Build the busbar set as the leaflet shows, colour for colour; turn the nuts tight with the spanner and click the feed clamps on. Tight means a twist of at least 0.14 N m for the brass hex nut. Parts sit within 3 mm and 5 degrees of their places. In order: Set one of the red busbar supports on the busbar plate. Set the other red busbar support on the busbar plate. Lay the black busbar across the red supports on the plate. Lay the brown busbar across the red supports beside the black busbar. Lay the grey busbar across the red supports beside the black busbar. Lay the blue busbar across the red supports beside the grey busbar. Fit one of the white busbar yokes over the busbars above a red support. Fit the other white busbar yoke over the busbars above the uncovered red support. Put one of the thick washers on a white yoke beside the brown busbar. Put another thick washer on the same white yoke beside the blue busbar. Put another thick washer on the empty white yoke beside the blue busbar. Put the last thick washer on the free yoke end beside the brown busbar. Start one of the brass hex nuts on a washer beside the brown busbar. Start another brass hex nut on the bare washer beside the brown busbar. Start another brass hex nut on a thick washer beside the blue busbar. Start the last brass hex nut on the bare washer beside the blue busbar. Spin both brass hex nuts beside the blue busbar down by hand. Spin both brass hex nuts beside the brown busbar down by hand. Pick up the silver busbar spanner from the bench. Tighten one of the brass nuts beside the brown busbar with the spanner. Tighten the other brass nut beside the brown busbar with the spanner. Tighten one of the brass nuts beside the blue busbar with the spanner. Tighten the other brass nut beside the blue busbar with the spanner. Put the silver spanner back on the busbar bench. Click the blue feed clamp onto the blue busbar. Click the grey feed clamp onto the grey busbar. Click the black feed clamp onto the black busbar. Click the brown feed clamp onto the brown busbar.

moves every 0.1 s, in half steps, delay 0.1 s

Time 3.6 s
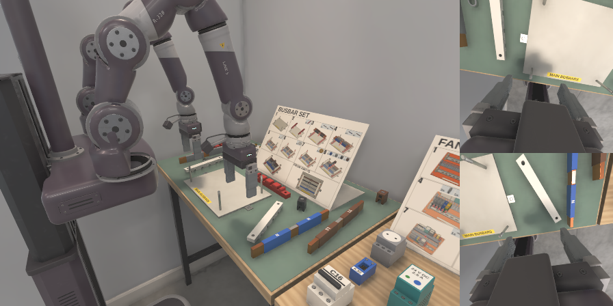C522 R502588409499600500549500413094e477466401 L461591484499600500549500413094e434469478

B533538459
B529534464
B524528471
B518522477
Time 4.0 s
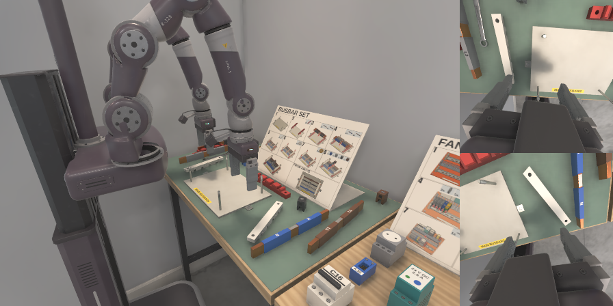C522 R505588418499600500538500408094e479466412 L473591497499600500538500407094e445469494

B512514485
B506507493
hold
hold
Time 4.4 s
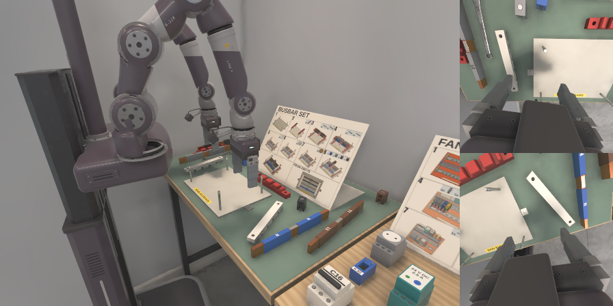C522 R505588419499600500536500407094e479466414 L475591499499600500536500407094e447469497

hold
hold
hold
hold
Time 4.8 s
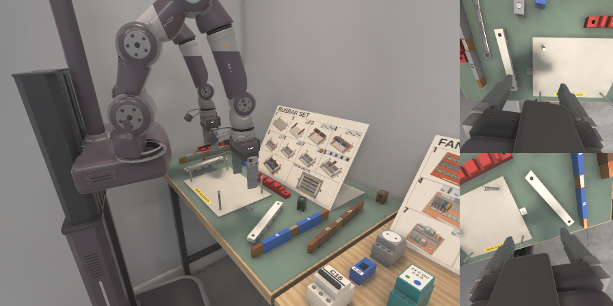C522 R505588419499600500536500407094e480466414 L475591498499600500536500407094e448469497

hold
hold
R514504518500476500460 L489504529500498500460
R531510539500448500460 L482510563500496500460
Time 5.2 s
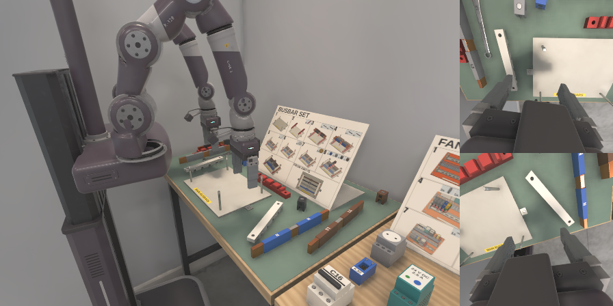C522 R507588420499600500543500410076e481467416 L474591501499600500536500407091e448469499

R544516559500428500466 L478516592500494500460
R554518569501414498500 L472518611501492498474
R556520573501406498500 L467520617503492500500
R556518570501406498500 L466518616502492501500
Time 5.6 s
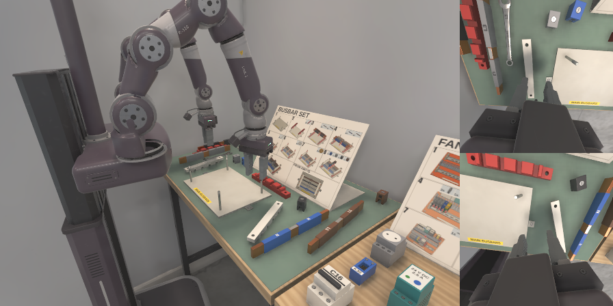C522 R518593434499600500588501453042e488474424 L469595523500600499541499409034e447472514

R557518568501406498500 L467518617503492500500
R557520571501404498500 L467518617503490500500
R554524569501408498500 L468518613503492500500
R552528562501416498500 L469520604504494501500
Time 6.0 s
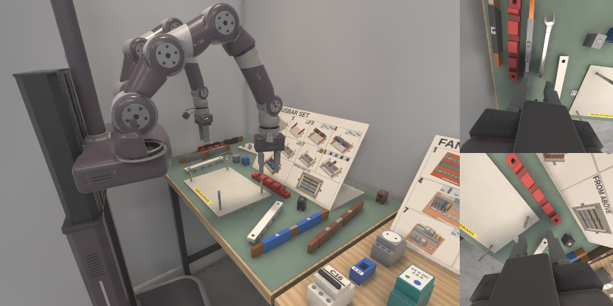C522 R531598450499600499598501522042e494484433 L462600548500600499547499412034e443477531

R537534544501440498500 L477524577504494501500
R521536525502464497500 L485526548
R509522509502484497500 L492514521502498501500
hold
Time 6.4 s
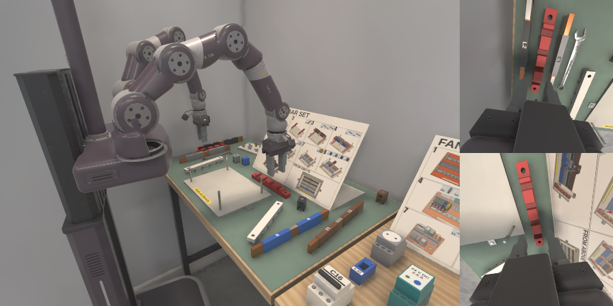C522 R537605457500600500585500552042e498492438 L459605560500600499550499413034e441482540

hold
R498498496
hold
hold
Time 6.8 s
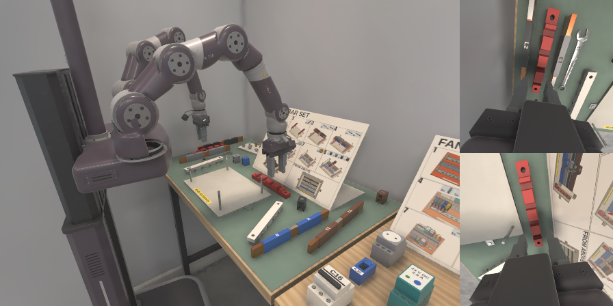C522 R537605457501600500586500552042e498492438 L459605560500600500550500413034e441482539

hold
R498498496
hold
hold
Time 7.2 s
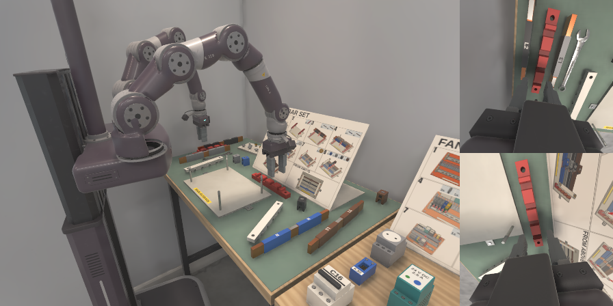C522 R537605457501600500586500552042e498492438 L459605560500600500550500413034e441482539

hold
R499506492 L522512504
R499512484 L543528512500502500500
R499508487 L542542510
L531548508
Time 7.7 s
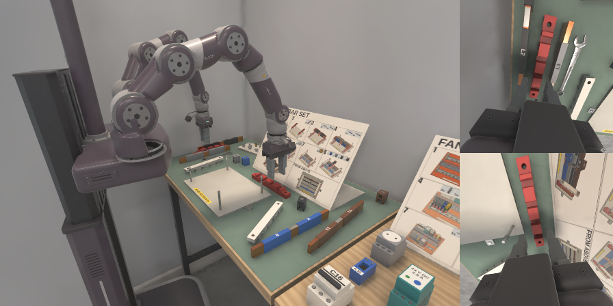C522 R537606455500600500586500552042e499493437 L466610562499600500549500413034e446489541

L515544503501500498500
L500534500
L497528498
L498524499
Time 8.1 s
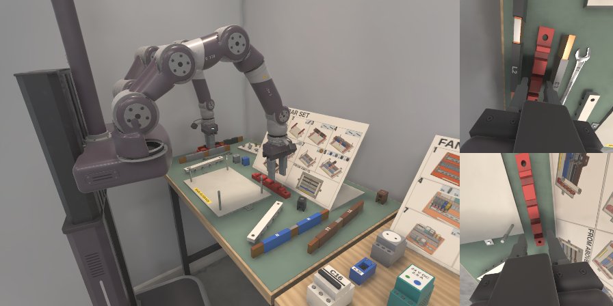C522 R537606455501600500586500552042e499493437 L468618562500600500549500413034e450496544

hold
L498502499500500500466
hold
hold
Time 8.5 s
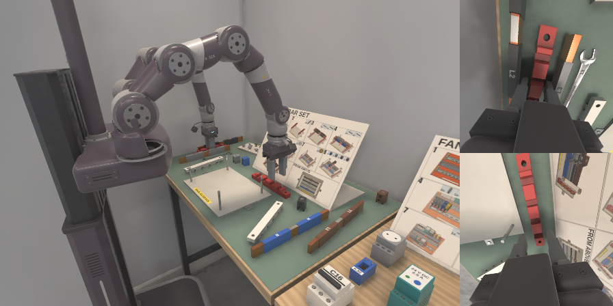C522 R537606455500600500586500552042e499493437 L468621563500600500549500413023e450498544

hold
L500496497
L500490497
L500478497501502498500
L500452490501510498500
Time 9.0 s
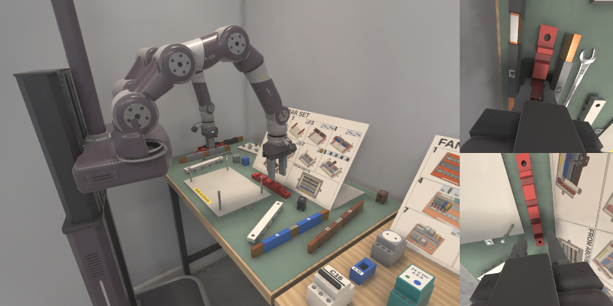C522 R537606455500600500586500552042e499493437 L468620562500600500549500413023e450496544

L499432477500524500500
L504438454499552502500
L510452431499580502500
L512460422502592501500
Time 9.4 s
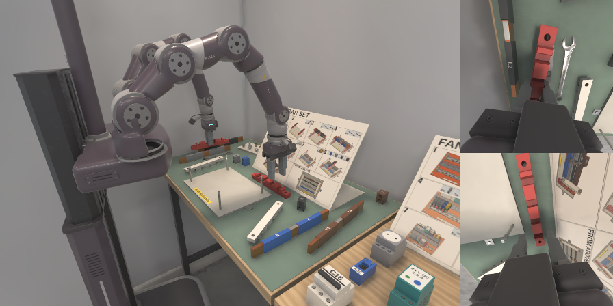C522 R536606455500600500586500552042e499493437 L469607553500600500512500401023e448485535

L511464419500594500500
L510464418499594502500
L511464419500596500500
L511468419500596500500
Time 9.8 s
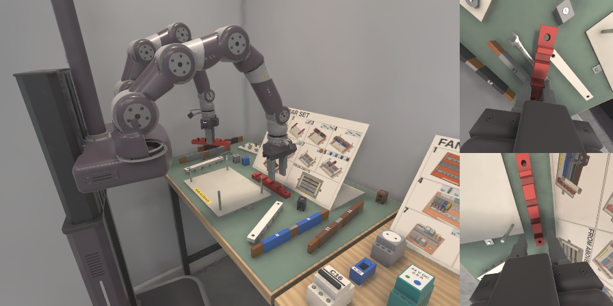C522 R537606455500600500586500552042e499493437 L472600538500600501452501412023e449477522

L510472418499596502500
L511482419499596502500
L513492418498596499500
L513496418498596499500
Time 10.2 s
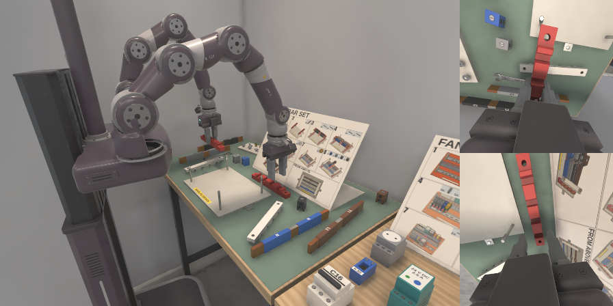C522 R537606454500600500586500552042e499493437 L474596521500600501405500468023e449473510

L510498418500596500500
L510498418500598500500
L511498419500596500500
L510498421499594502500
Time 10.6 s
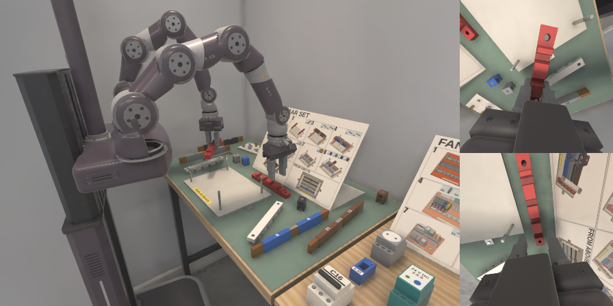C522 R537606454500600500586500552042e499493437 L477595504500600501408500540023e451473499

L508500427497586500500
L507508446498564499500
L504516464498542499500
L501512481498522499500
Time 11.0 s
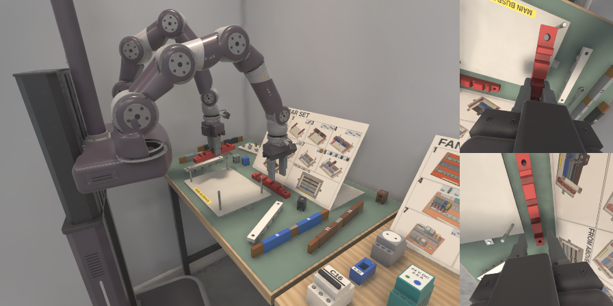C522 R537606454500600500586500552042e499493437 L479597490500600501444499583023e453475491

L499504494
hold
hold
hold
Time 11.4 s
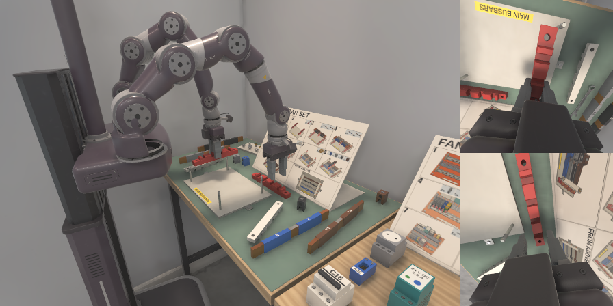C522 R537606454500600500586500552042e499493437 L479598489500600500449500586023e454475491

hold
R497498500
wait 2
R497498500 L479498505
L463500510500500503500
R497498500 L460504511
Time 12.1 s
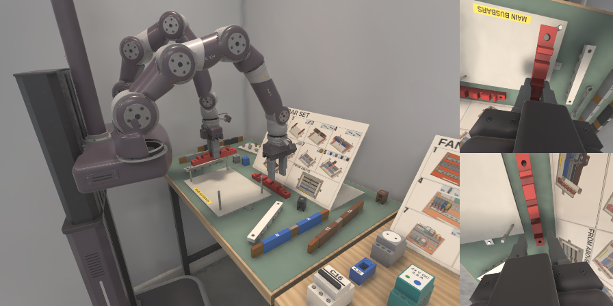C522 R537606455500600500586500552042e499493437 L475599490500600500449500586023e453475492

L467504508
L479504505
L493502503
L497504500
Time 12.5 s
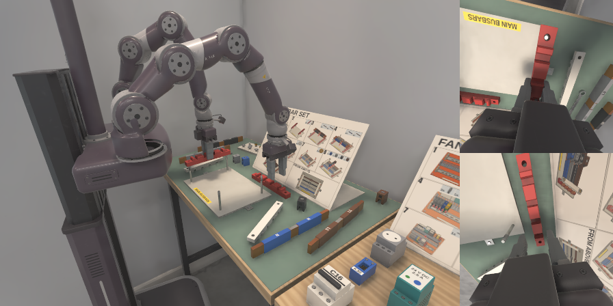C522 R537606455500600500586500552042e499493437 L471600491499600500449499586023e452475492

L498508499
L498512499
L497510500
L498504499
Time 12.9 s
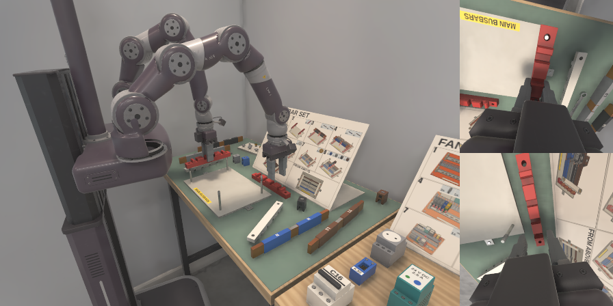C522 R537606455500600500586500552042e499493437 L471603491499600500449499586023e454477492

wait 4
L497498500
hold
hold
L497496500
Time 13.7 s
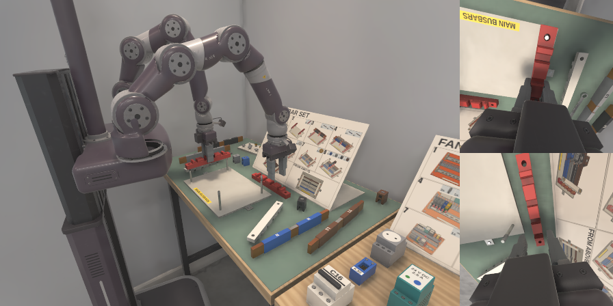C522 R537606455500600500586500552042e499493437 L471603491499600500449499586023e454477492

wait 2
R486506522 L498520499
R474518543500500503500 L498542499
R476530544 L499550502
R481538536 L497552500
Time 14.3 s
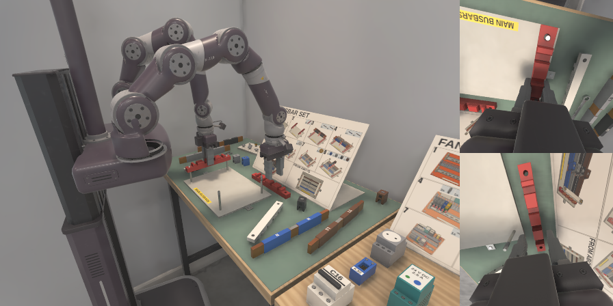C522 R533609460499600500586501552042e498496442 L471609491499600500449499586023e460484492

R486536519 L497546500
R494532505e504516508 L497536500e510538500
R497528498e508510503 L498518499e498522499
R498522499e508522503 L497504498500500500513e499506502
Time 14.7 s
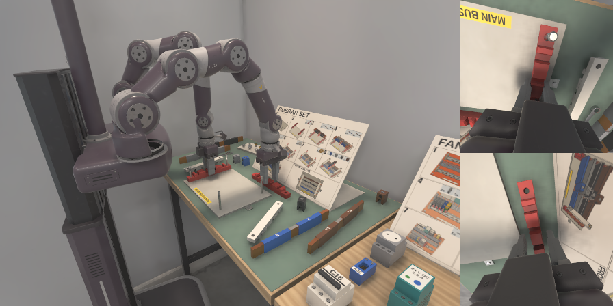C522 R531618464499600500586501552042e500502445 L471619491499600500449499586023e462492492

R498512499
R498504499
hold
R498498499500500500460
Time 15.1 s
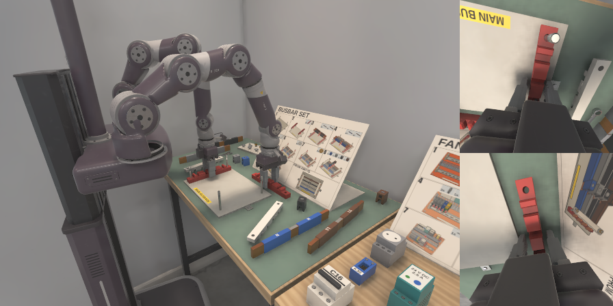C522 R531620464499600500586501552042e500504445 L471619491499600500449499586036e463492492

R498496499500500500460
R499498502500500500473
hold
L499494502
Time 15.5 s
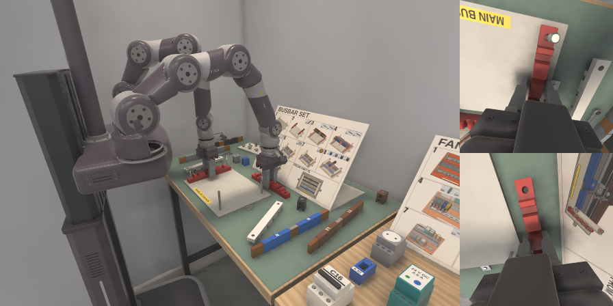C522 R531620464499600500586501552023e500504445 L471619491499600500449499586036e463492492

R498498499e499502502 L499472502e496474499
L498448503500496500494
L497446518500480500500
R497496500 L496454536500460500500
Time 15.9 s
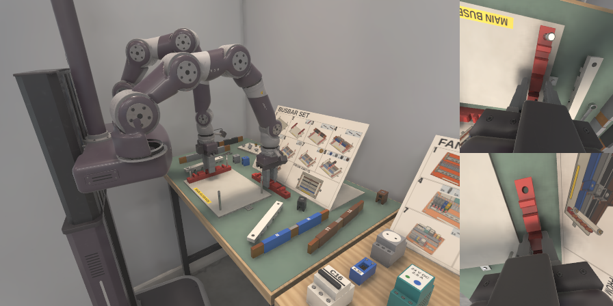C522 R531620464499600500586501552023e500504445 L471610493499600500443499582030e459484493

R497490500 L499472563500436500500
R498476499e497494498 L500488582502416501500e506490564
R493442493500510500500 L498496588502408501500
R483408483500524500500 L499498590500406500500
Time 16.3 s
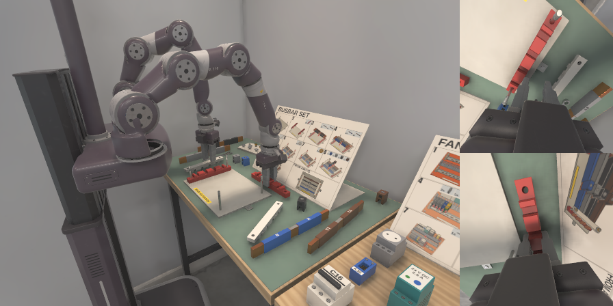C522 R531617464499600500586501551023e498499443 L471607506499600500411499546030e458480506

R466396468500542500500 L496496591500406500500
R453404456499558502500 L497496589503408500500
R445438443499576502500 L497496589503406500500
R438472433499592502500 L500496592502406501500
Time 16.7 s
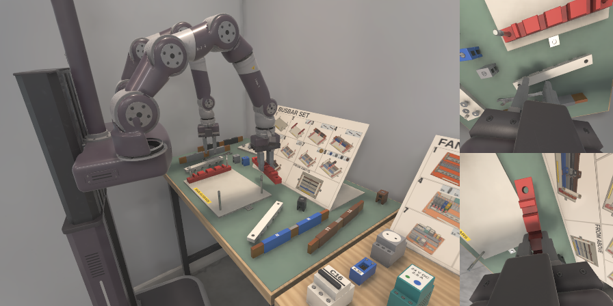C522 R522596455500600501600500508023e489480436 L471606528500600499405499468030e454481521

R431490428498598503500 L500498592502406501500
R431496428498596503500 L499498590502408501500
R433498429499594502500 L499496590502406501500
R436498434499588502500 L499496590502406501500
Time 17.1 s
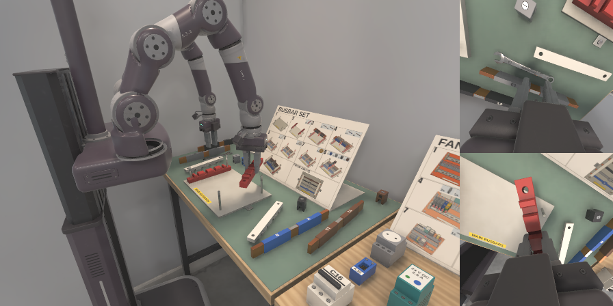C522 R510595441500600500584500446023e483473428 L472606546499600498442498419030e450483532

R450508449499568502500e501492481 L499496590503406500500e491512526
R465516467499546502500e507500493 L499498590504406501500e487522542
R483512483499522502500e510506497 L500498586502410501500e495514524
Re504502498 L500500582500416500500e491526540
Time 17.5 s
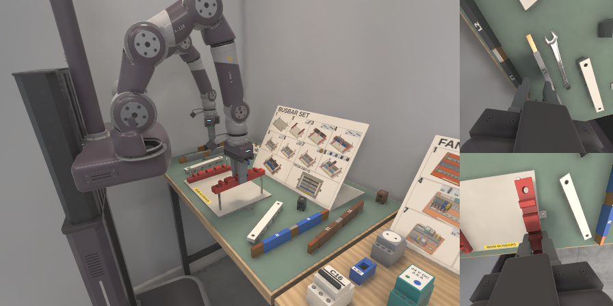C522 R501597432499600500552500415023e484473425 L472605565499600499509499400030e447488542

R497498498500502500500 L499510563500436500500
L496518539503460500500
L497512518503480500500
hold
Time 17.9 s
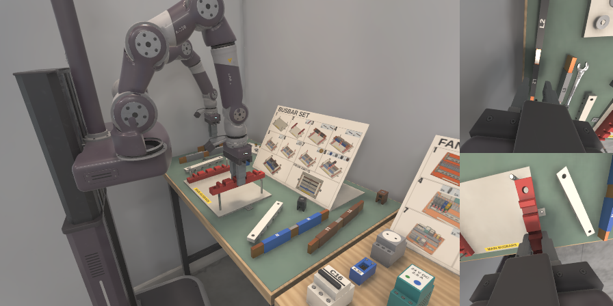C522 R500597432499600500551500414023e484473425 L472608577499600499549500413030e446493547

hold
hold
hold
R505500516
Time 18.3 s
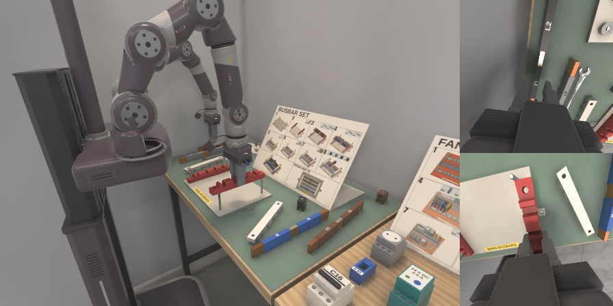C522 R500597432499600500551500414023e484473425 L472608578499600500550500413030e446493547

R509502531
R511504533
R510506527501498498500
R505504514
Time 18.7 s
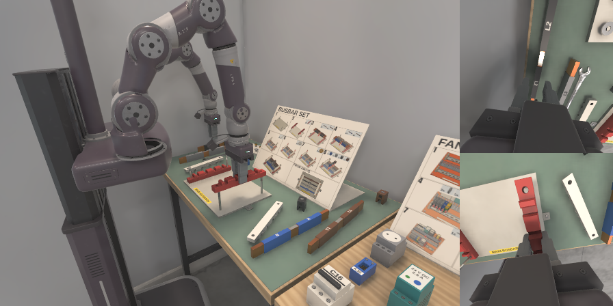C522 R503599438499600500552500414023e485475430 L472608578499600500549500413030e446493547

R499500502
R497504498
R498510499
R500512497
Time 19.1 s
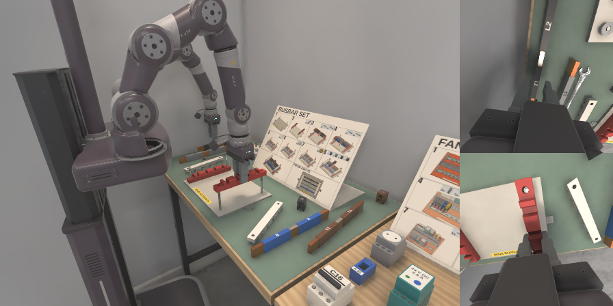C522 R503600439499600500552500414023e486476430 L472608577499600500549500413030e446493547

R500510497
hold
hold
hold
